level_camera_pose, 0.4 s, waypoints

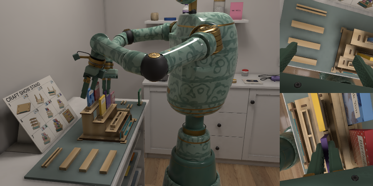R -185 422 1315, -5 96 -29, -98 0 17, 10. L -225 337 1069, -33 94 5, 16 0 99, 108. Base. Camera 636, -1 31 95, 100 2 0
R454605579495596471402500517010 L444584517467594505516500599108 B500500500

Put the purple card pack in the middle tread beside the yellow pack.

R454608579495596471401500517028
